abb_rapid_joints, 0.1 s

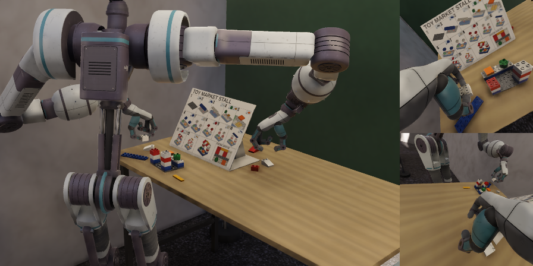R joints 83 98 -100 110 123 -61 -93, 332 -516 122, -12 -2 -99, 2 100 -2, 23, tips 24 28 133, 25 89 135, 9 54 93. L joints 42 45 -53 126 41 -65 21, 483 42 92, -10 -6 -99, -72 70 3, 13, tips 24 -34 133, 26 -80 135, 9 -55 78. Torso joints 524. Base. Camera -1552 -538 826, 94 15 -32, 16 -99 0
T_ROB_R: MoveAbsJ [83.3,97.6,-100.0,110.4,122.5,-61.1,-93.4], vmax, fine, tool0;
T_ROB_R: g_MoveTo 23.5;
T_ROB_R: Set_thumb [24.4,27.7,133.2];
T_ROB_R: Set_index [24.9,88.9,134.9];
T_ROB_R: Set_middle [8.9,54.2,92.8];
T_ROB_L: MoveAbsJ [41.7,45.0,-53.1,126.4,41.2,-64.8,21.5], vmax, fine, tool0;
T_ROB_L: g_MoveTo 13.4;
T_ROB_L: Set_thumb [24.5,-34.2,133.0];
T_ROB_L: Set_index [25.8,-80.5,135.5];
T_ROB_L: Set_middle [8.9,-55.5,78.3];
Set_torso [523.8];
Set_base [0.0,0.0,0.0];

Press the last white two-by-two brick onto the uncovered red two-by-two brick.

T_ROB_R: MoveAbsJ [83.3,97.6,-100.0,110.3,122.5,-61.1,-93.4], vmax, fine, tool0;
T_ROB_R: g_MoveTo 23.6;
T_ROB_R: Set_thumb [24.2,27.9,133.8];
T_ROB_R: Set_index [24.7,88.9,134.8];
T_ROB_R: Set_middle [8.9,54.5,92.5];
T_ROB_L: MoveAbsJ [40.9,41.3,-55.4,129.5,36.9,-68.8,24.3], vmax, fine, tool0;
T_ROB_L: g_MoveTo 0.0;
T_ROB_L: Set_thumb [25.4,-45.3,129.3];
T_ROB_L: Set_index [27.9,-67.5,129.5];
T_ROB_L: Set_middle [8.9,-55.5,78.2];
Set_base [-0.1,0.0,0.0];
